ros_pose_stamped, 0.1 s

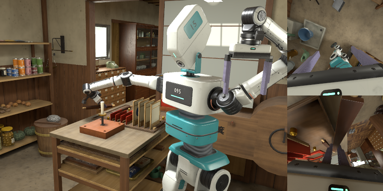R 187 -816 85, -67 -37 -64, 15 -92 37, 19. L 179 400 431, 0 0 -100, 87 -50 0, 128. Base. Camera 969 946 604, -53 -82 -22, -84 54 3
right_pose: {position: {x: 0.1871, y: -0.8164, z: 0.0854}, orientation: {x: 0.907, y: -0.002, z: -0.368, w: 0.205}}
right_gripper: {position: 0.0191}
left_pose: {position: {x: 0.1791, y: 0.3998, z: 0.4311}, orientation: {x: 0.866, y: 0.499, z: -0.001, w: 0.002}}
left_gripper: {position: 0.1280}
base: {forward: 0.0000, left: 0.0000, turn_left: 0.000}

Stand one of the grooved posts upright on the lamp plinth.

right_pose: {position: {x: 0.2183, y: -0.8044, z: 0.0963}, orientation: {x: 0.904, y: -0.111, z: -0.334, w: 0.242}}
right_gripper: {position: 0.0000}
left_pose: {position: {x: 0.1790, y: 0.3998, z: 0.4311}, orientation: {x: 0.866, y: 0.499, z: -0.001, w: 0.002}}
